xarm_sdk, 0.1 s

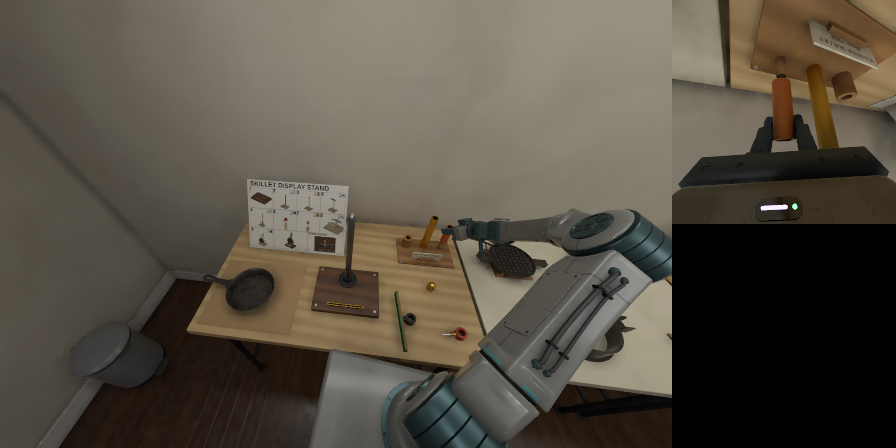R 710 -145 121, 61 39 -70, -54 84 0, 29. Base. Camera 3 167 792, 68 15 -71, 22 -98 0
arm.set_servo_cartesian([710.0, -144.9, 120.6, 180.0, 46.0, -147.4])
arm.set_gripper_position(221)
base.move(0.0, 0.0, 0.0)

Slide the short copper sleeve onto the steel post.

arm.set_servo_cartesian([693.2, -152.6, 170.1, 178.6, 38.0, -150.4])
arm.set_gripper_position(3)
base.move(0.1, 0.0, 0.0)
